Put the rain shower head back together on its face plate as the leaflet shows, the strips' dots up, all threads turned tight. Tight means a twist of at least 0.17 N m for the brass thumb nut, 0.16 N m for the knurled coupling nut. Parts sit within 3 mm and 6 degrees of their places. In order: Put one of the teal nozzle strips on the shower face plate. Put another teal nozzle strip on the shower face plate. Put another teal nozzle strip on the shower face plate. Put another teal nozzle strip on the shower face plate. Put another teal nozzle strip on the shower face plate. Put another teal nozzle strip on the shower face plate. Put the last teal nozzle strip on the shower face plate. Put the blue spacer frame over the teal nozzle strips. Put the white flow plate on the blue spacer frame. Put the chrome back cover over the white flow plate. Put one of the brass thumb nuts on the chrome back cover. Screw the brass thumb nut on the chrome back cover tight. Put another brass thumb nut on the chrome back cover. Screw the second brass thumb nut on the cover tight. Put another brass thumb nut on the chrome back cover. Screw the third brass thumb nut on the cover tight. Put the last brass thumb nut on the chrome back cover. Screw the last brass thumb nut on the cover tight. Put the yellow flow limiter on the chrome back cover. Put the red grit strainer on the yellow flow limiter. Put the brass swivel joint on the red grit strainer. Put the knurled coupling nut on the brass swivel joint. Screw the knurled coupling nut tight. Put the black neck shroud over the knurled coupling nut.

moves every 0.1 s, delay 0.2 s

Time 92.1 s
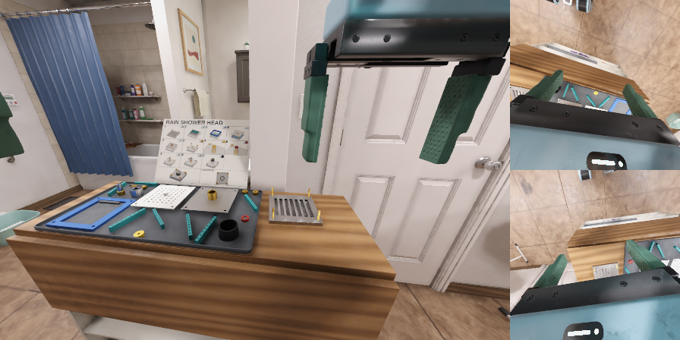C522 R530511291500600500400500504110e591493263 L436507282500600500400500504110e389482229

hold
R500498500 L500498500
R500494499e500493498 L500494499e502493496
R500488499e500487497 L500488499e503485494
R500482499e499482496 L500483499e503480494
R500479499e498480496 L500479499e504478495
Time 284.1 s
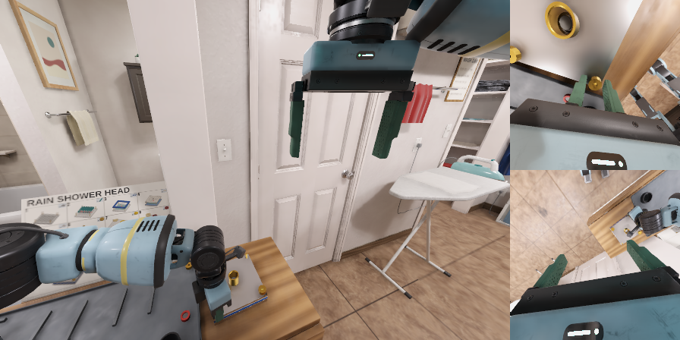C522 R530516309500600500400500504110e588497272 L476625320500600500552500414030e404554296

L500500500500476500500
L500500500500454500500
L500500500500444500500e500501500
L500500500500442500500
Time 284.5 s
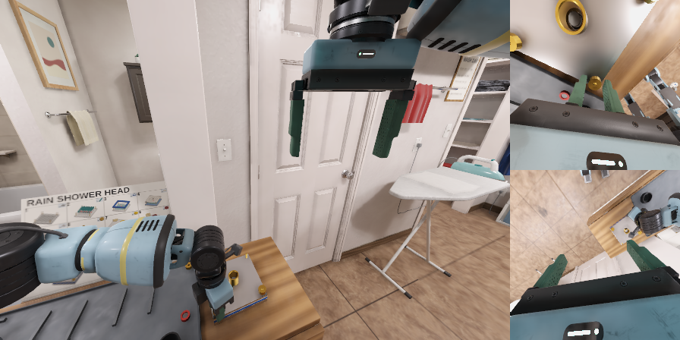C522 R530516309500600500400500504110e588497272 L476624320500600500563500422030e404554296

L500500500500442500500
L500500500500442500500e500501500
L500500500500442500500
L500500500500442500500
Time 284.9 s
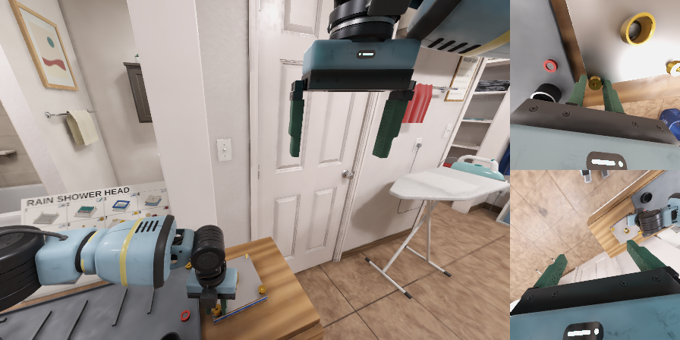C522 R530516309500600500400500504110e588497272 L476624320500600500600500496030e404555296

L500501500500442500500e500501500
L500500500500442500500
L500500500500442500500
L500500500500442500500e500502500
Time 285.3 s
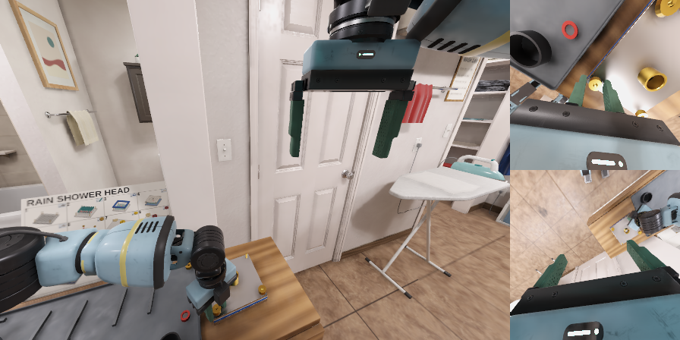C522 R530516309500600500400500504110e588497272 L476625320500600500567500574030e404555296

L500500500500442500500
L500500500500442500500
L500500500500442500500e500502500
L500500500500442500500
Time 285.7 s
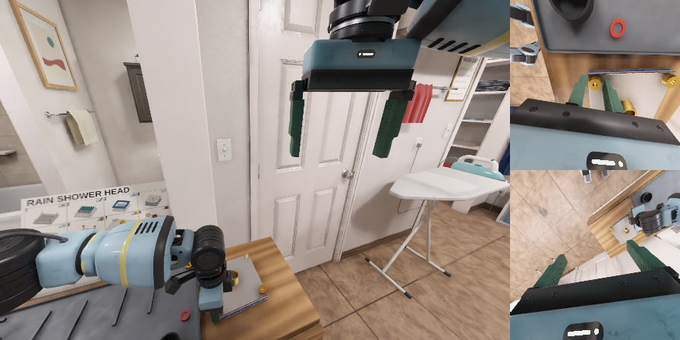C522 R530516309500600500400500504110e588497272 L476624320500600500476500597030e404556296

L500500500500443500500
L500501500500442499500e499502499
L500500500500442500500
L500500500500442500500
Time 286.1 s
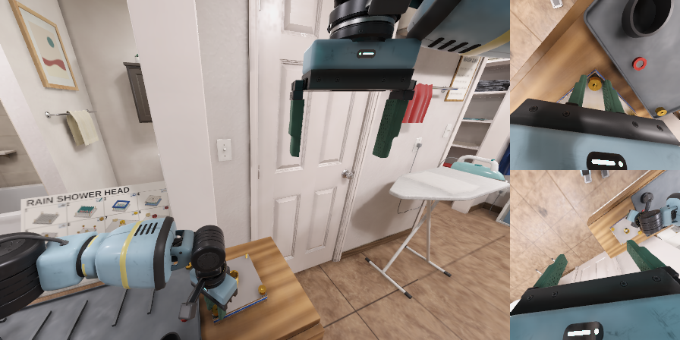C522 R530516309500600500400500504110e588497272 L476624320500600500410500544030e403558295

L500500500500442500500e500503500
L500500500500442500500
L500500500500442500500
L500500500500446500500e499502499
